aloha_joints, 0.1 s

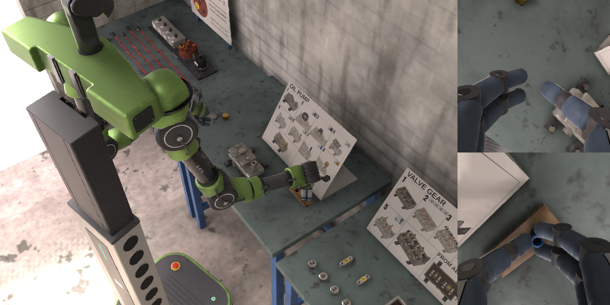R joints 25 10 72 38 -67 106, 534 -363 888, 0 0 -100, -79 -62 0, 1, tips 0 -10 145, 12 9 146, -12 7 146. L joints 0 -11 104 50 -54 94, 524 144 988, 46 -8 -88, 41 -87 29, 14, tips 0 16 145, 12 -15 147, -12 -15 147. Torso joints 817. Base. Camera -474 -1051 2517, 45 49 -75, 68 -73 -8
[0.007, -0.192, 1.819, 0.874, -0.947, 1.633, 0.11, 0.000, 0.016, 0.145, 0.012, -0.015, 0.147, -0.012, -0.015, 0.147, 0.437, 0.179, 1.254, 0.672, -1.166, 1.850, 0.01, 0.000, -0.010, 0.145, 0.012, 0.009, 0.146, -0.012, 0.007, 0.146, 0.817, 0.000, 0.000, 0.000]

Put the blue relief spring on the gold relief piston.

[0.008, -0.192, 1.819, 0.874, -0.947, 1.633, 0.11, 0.000, 0.017, 0.146, 0.012, -0.016, 0.147, -0.012, -0.016, 0.147, 0.435, 0.154, 1.342, 0.662, -1.202, 1.889, 0.00, 0.000, -0.003, 0.142, 0.012, 0.002, 0.144, -0.012, 0.002, 0.144, 0.817, 0.000, 0.000, 0.000]
